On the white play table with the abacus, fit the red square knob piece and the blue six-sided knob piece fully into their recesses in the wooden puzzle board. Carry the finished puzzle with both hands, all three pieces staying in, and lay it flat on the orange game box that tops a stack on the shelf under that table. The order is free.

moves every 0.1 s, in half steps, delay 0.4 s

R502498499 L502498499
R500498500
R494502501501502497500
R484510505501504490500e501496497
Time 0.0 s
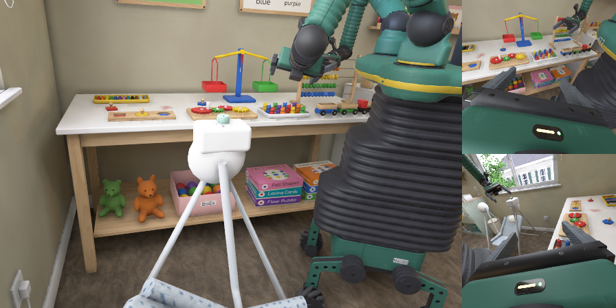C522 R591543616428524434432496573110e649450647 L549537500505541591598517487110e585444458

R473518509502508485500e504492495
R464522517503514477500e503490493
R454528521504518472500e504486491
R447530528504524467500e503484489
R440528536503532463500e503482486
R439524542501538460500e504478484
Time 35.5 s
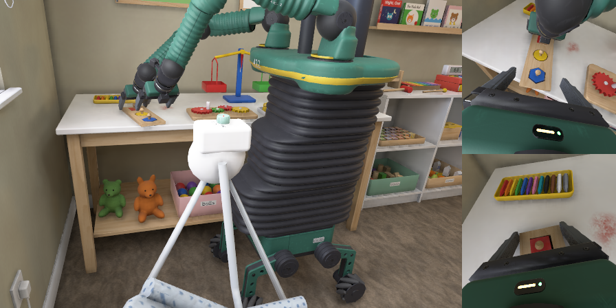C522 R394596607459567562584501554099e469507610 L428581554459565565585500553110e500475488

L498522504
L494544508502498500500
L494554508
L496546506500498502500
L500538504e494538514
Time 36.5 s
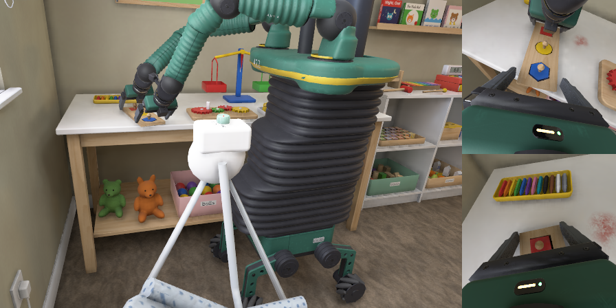C522 R394596607459567562584500554099e469507610 L427594556458564564584500555110e498488490

L502496498500500500460
L502496498500500500460
L502496498500500500490
L502498498500500500490
L502498498500500500490
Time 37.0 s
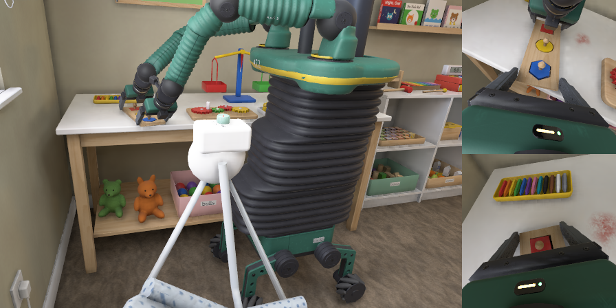C522 R394596607459567563584500554099e469507610 L427595556458564564584500555100e498489490

R502496500500500500500
hold
hold
hold
hold
R502472500 L504474500
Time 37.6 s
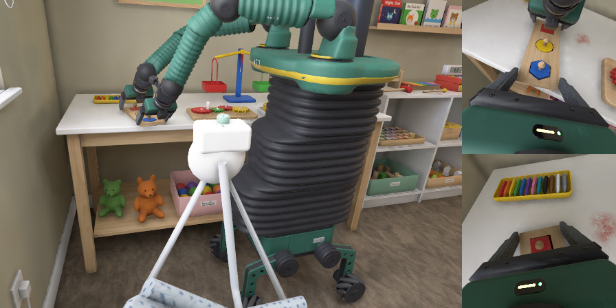C522 R394596607460567563584500554099e469507610 L426595556458564564584500554100e498489490

R502448498 L504450498
R502428494 L502428492
R502422486 L502422482
R499422470500502500500 L497422466
R495428452 L493430450
R493430436502502500500 L489432432502502502500
R493428424502504500500 L490430420
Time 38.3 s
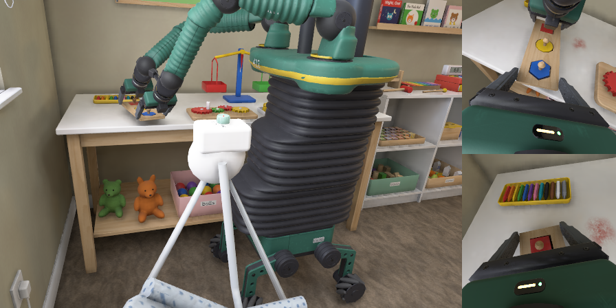C522 R394586606459567562584500554099e469499612 L426585555458564564584500554100e499478489

R492426418 L488428414500502500500
R492426416 L488428412500502500500
R492428416500502502500 L488428412
R492428416500502502500 L488430412500502502500
R490428416500502502500 L488430412500502500500
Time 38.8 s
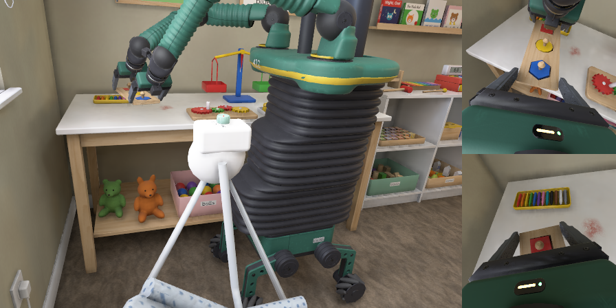C522 R392566589461567564585500552100e467492601 L424566537459564565585500553100e505465484

R490428416 L490430414500502500500
R491432422500502502500 L490434418
R493438430 L491440428500502500500
R495450446 L493452442
R497462462500500502500 L497466458498502500500
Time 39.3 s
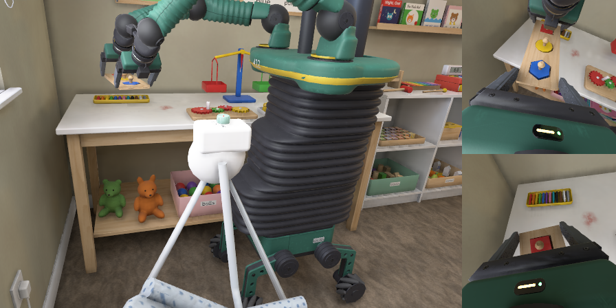C522 R390550569463567564586500550100e467487580 L420550517461564566586500551100e510457478

R498478480 L500480478
hold
R502496504
hold
hold
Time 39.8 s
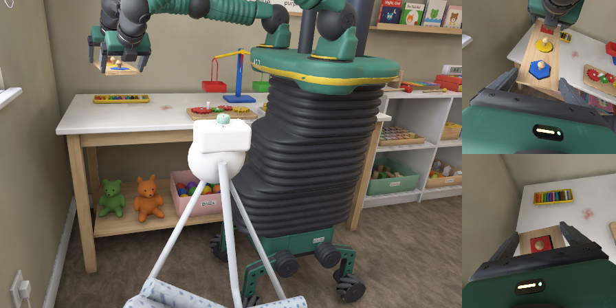C522 R388538554464567565587500549099e471487563 L418538501462564567587500550100e511457474

hold
E506500
E522501
E548501
E577502
E606503
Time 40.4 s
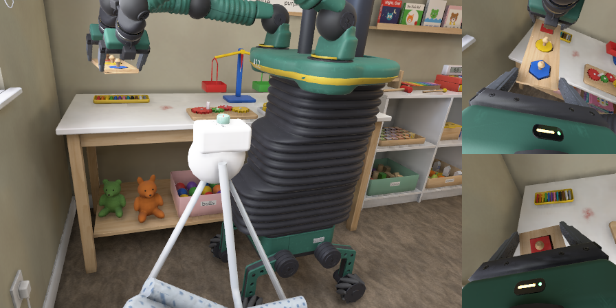C522 R388538554464567565587500549099e471487563 L418538501461564566587500550100e511456474

E630504
E648504
E660504
E666504
R503496503501500501500 E664504
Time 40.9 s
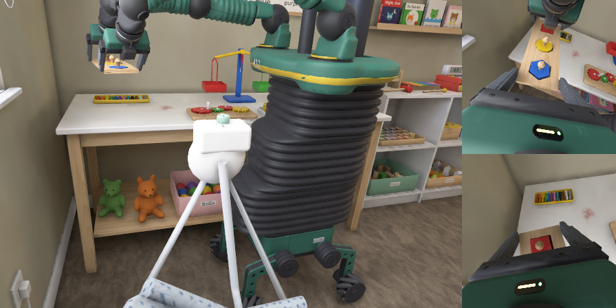C522 R388538554464567565587500549099e471487563 L418538501461564566587500550100e511456474

E655504
E638504
E616503
E589503
E559502
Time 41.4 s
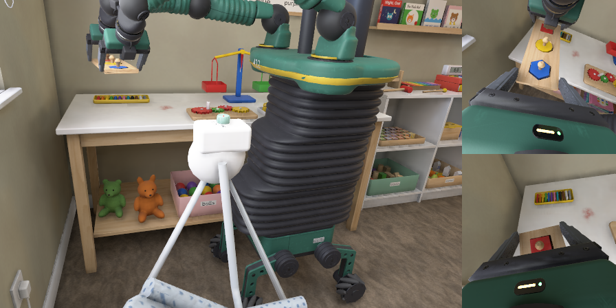C522 R388538554464567565587500549099e471487563 L418538501461564566586500550100e511456474

hold
hold
hold
hold
hold
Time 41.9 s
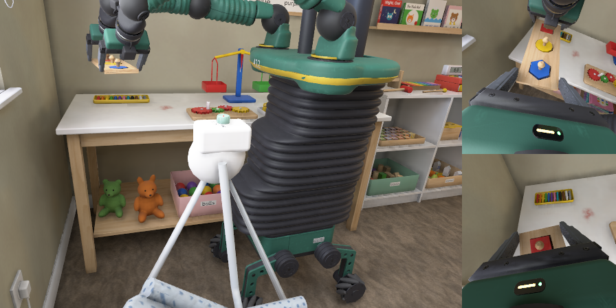C522 R388538554463567565587500549099e471487563 L418538501461564566586500550100e511456474

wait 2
B497500497
B489502489
B478504478
B467506467
B457509458
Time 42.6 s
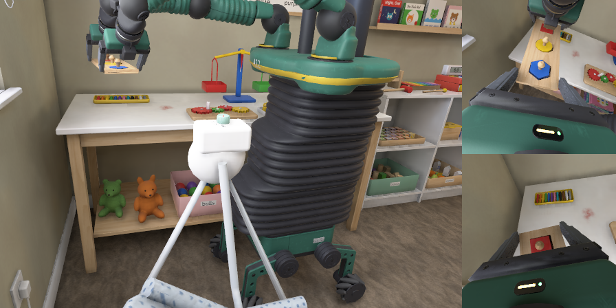C522 R388538555464567565587500549099e471487563 L418538502462564567587500550100e511456475

B449511449
B442512443
B438513439
B437514437
B438514437
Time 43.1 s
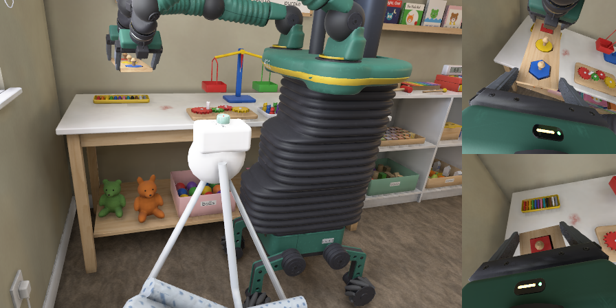C522 R406538578471567569592500539099e494487579 L430538522470564570592500540100e522456486

B441513440
B446511446
B453509453
B462508462
B473505473
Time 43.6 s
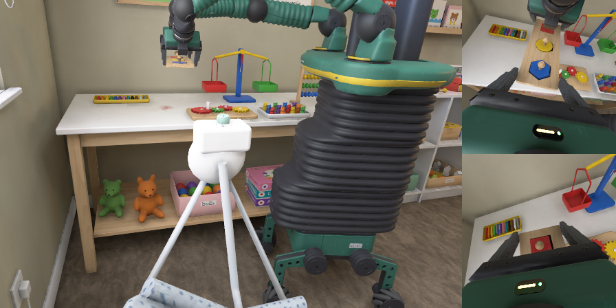C522 R453538618488567573599500516099e538487598 L463538558487564575598500517100e543456501

B484503484
B493502493
B495503493
B490507486
B483512477
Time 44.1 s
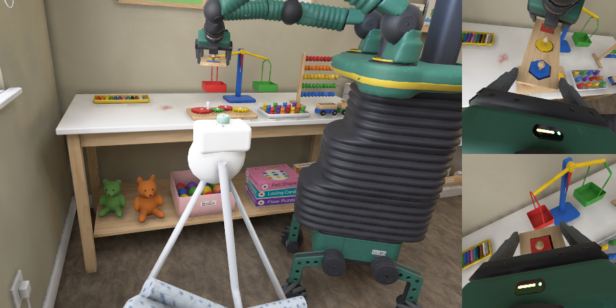C522 R486537636498567575600500502099e563487604 L487538575497564577600501503100e556457507

B477517467
B471521459
B466525451
B461529444
B457533438
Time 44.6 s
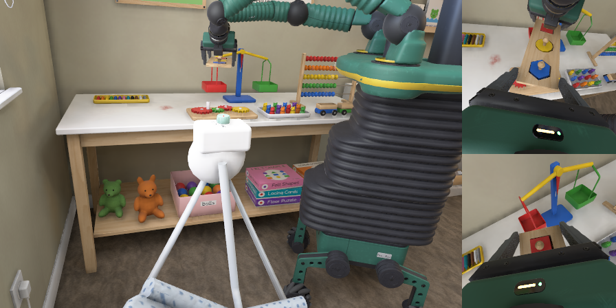C522 R499538642504567574600500494099e574487604 L496538581504564576600500495100e560456508

B453536432
B450538427
B448540423
B446541421
B445542420
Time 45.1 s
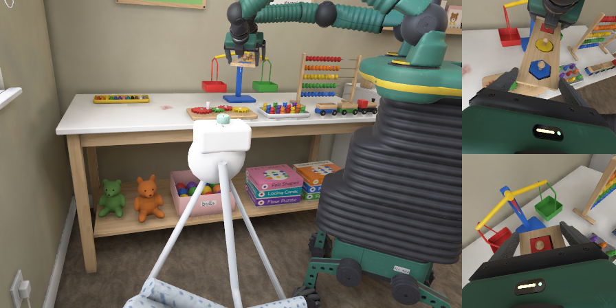C522 R543538651521567572596500472099e607487597 L526538592520565574596500473100e572456506

B445543419
B445543420
B446542422
B448540424
B450538427
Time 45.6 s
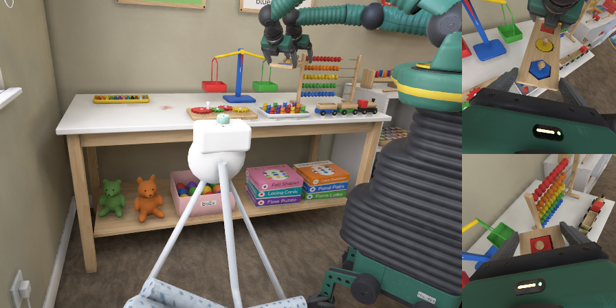C522 R597538648539567563585500448099e648487577 L565538596539565566586500449100e588456500

B453535432
B457532438
B462529445
B466525451
B471520459
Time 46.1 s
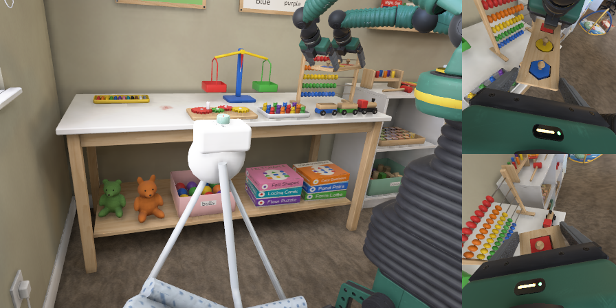C522 R656538627557567548565500424099e680487547 L610538587558564550566500424100e601457491

B477516468
B484512476
B490507485
hold
hold
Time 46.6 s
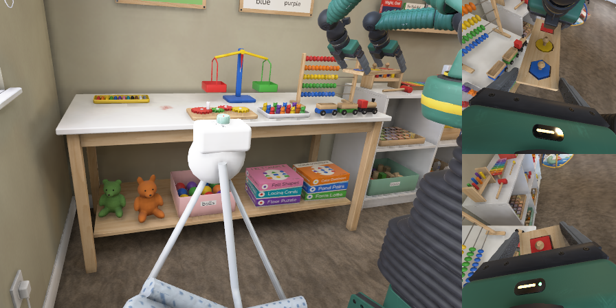C522 R683538609564566539551500414099e694487525 L631538577565564540552500415100e607457483

hold
hold
hold
hold
hold
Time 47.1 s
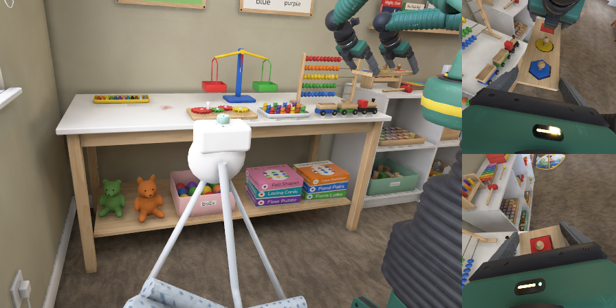C522 R689538605565567536548500412099e696487521 L635538575567564538549500413100e608457482

hold
R503496497500500500500 L500496498500500500500 E494499
L501496496 E476498
E449496
E419493
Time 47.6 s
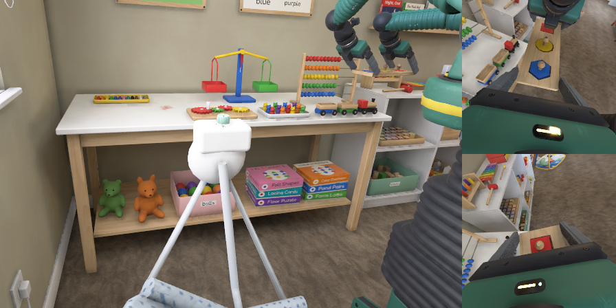C522 R689538605565567536548500412099e697487521 L636538575567564538549500413100e608456482

E390491
E366489
R502496496 E349487
E339486
E337486
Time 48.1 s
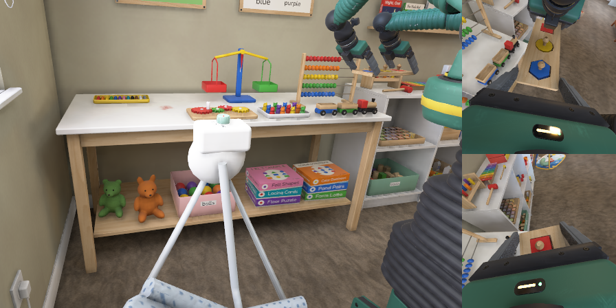C522 R689538605565567536548500412099e697487521 L636538575567564538549500413100e608456482

L501496497 E344487
E358488
E379490
E407492
E439495
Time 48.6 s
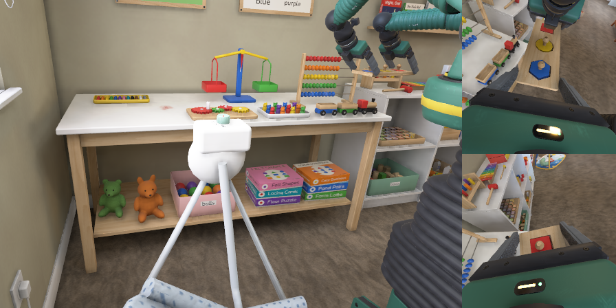C522 R689538605565567536548500413099e696487521 L636538575567564538549500413100e608456482

hold
hold
hold
hold
hold
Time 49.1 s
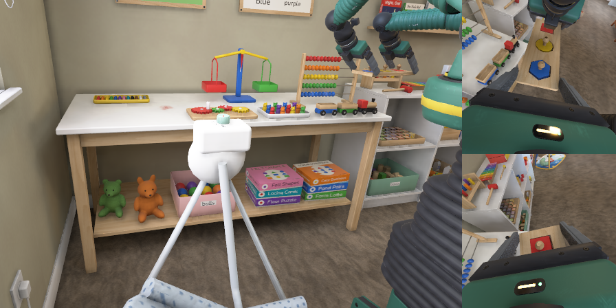C522 R689538605565567536548500412099e696487521 L636538575567564538549500413100e608456482

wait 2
R501498494 L501498496
R501504494e494512499 L501504496e499512504
R503512496e494522499 L500512498e499522504
R503522496e494530497 L500520498e502532502
R503530496e494538497 L500530498e500540502
R501536496e494544499 L500536498e500546502
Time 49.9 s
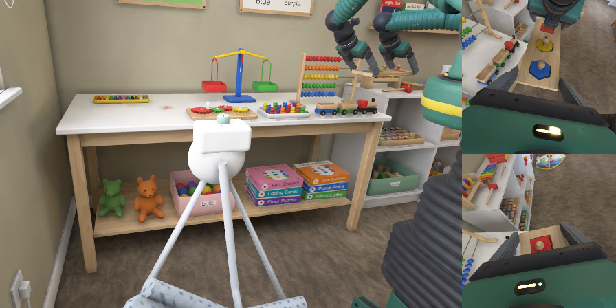C522 R689539605565567536548500412099e697488521 L636539575567564538549500413100e608457482

R501542496e494548499 L500544498e499550504
R501548496e494550499 L501548496e499552506
R501546496e496550499 L501546496e499550504
R503540496e496548499 L500540498e500548502
R503536496e494546499 L500536498e500546502
